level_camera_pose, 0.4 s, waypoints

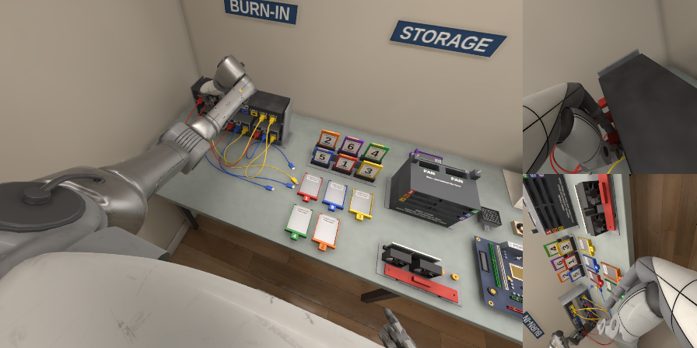R 275 547 8, -43 -31 85, 22 87 44, 9, tips 16 33 135, 16 68 135, 7 47 80, -11 44 71. L -192 589 769, 3 99 13, 93 2 -36, 8, tips 16 -34 134, 16 -68 136, 7 -48 67, -11 -46 60. Base. Head 22 55. Camera 746, 0 82 57, 100 0 0
R569637252457469585522587544009t500500500i500500500m500500500r500500500 L452647442503599513593502464008t500500500i500500500m500500500r500500500 B500500500 E500500

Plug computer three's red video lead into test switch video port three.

R569637252457468585522587544009t500500499 L452644440503599513593502464012t499503500i500499499r500501500
